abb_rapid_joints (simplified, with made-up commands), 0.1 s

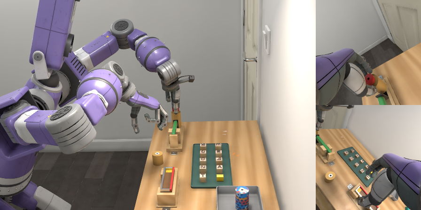R joints 143 47 -87 133 -103 80 -109, 439 -69 203, 0 0 -100, 95 32 0, 60, tips 15 9 125, 24 84 125, 6 84 125, -10 40 66. L joints -26 139 52 105 88 -100 148, 504 287 111, 0 0 -100, 6 -100 0, 34, tips 15 -23 125, 24 -71 125, 6 -71 125, -10 -40 66. Torso joints 326. Base. Camera 614 -1276 796, -11 91 -39, 99 8 -8
T_ROB_R: MoveAbsJ [142.5,47.1,-86.9,133.3,-103.3,80.0,-109.4], v10, fine, tool0;
T_ROB_R: g_MoveTo 60.2;
T_ROB_R: Set_thumb [15.0,8.8,124.6];
T_ROB_R: Set_index [23.9,84.0,125.5];
T_ROB_R: Set_middle [6.2,83.9,124.9];
T_ROB_R: Set_ring [-9.9,40.2,65.8];
T_ROB_L: MoveAbsJ [-26.5,139.0,51.6,104.9,88.4,-100.1,147.9], v10, fine, tool0;
T_ROB_L: g_MoveTo 33.6;
T_ROB_L: Set_thumb [15.3,-22.6,124.8];
T_ROB_L: Set_index [23.6,-71.2,125.4];
T_ROB_L: Set_middle [6.1,-71.2,125.3];
T_ROB_L: Set_ring [-9.9,-40.2,65.9];
Set_torso [326.4];
Set_base [0.0,0.0,0.0];

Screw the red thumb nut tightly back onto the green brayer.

T_ROB_R: g_MoveTo 59.8;
T_ROB_R: Set_thumb [15.0,9.5,124.6];
T_ROB_R: Set_index [23.9,84.2,125.5];
T_ROB_R: Set_middle [6.3,84.0,124.9];
T_ROB_R: Set_ring [-9.9,40.2,65.9];
T_ROB_L: MoveAbsJ [-26.5,138.9,51.6,105.0,88.4,-100.1,147.8], v10, fine, tool0;
T_ROB_L: g_MoveTo 23.1;
T_ROB_L: Set_thumb [15.3,-28.8,124.8];
T_ROB_L: Set_index [23.6,-66.0,125.4];
T_ROB_L: Set_middle [6.1,-66.0,125.3];
T_ROB_L: Set_ring [-9.9,-40.2,66.0];
Set_base [-0.2,-0.1,0.0];
